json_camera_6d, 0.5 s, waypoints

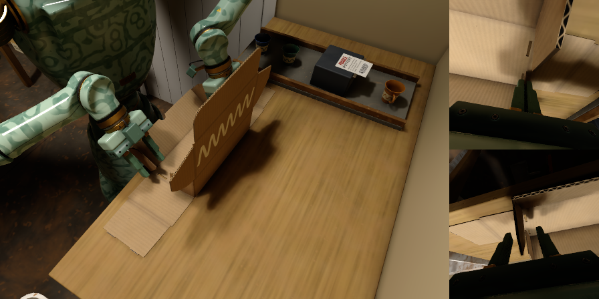R -174 35 737, 48 74 47, 53 -68 51, 46. L 28 -107 855, 31 73 61, 58 -66 49, 3. Base. Camera 669, 0 -59 -81
{"right": {"position": [-0.174, 0.035, 0.737], "rotation": [-0.692, -0.006, 0.722, 0.535, -0.676, 0.508], "gripper": 0.046}, "left": {"position": [0.028, -0.107, 0.855], "rotation": [-0.755, -0.199, 0.625, 0.576, -0.656, 0.487], "gripper": 0.003}, "base": [0.000, 0.000, 0.000]}

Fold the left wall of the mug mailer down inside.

{"right": {"position": [-0.160, 0.057, 0.750], "rotation": [-0.694, -0.007, 0.720, 0.533, -0.677, 0.507], "gripper": 0.046}, "left": {"position": [0.030, -0.103, 0.860], "rotation": [-0.758, -0.206, 0.619, 0.576, -0.656, 0.488], "gripper": 0.004}, "base": [0.000, 0.000, 0.000]}
